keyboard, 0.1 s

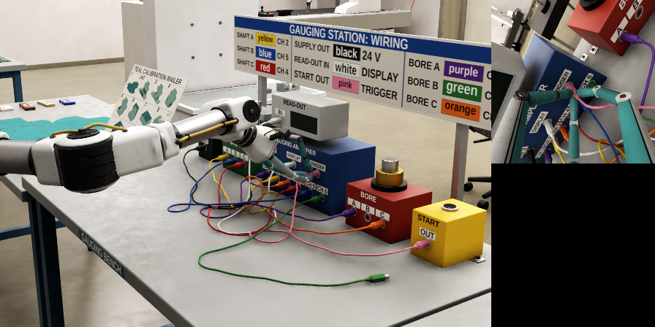R 144 495 1597, 70 56 45, -47 83 -30, 7, tips 0 -6 197, 9 10 199, -8 7 198. Base. Camera 1447, 0 28 96, 100 1 0

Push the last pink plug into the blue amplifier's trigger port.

> x7 index 0 1 1 middle 0 1 1
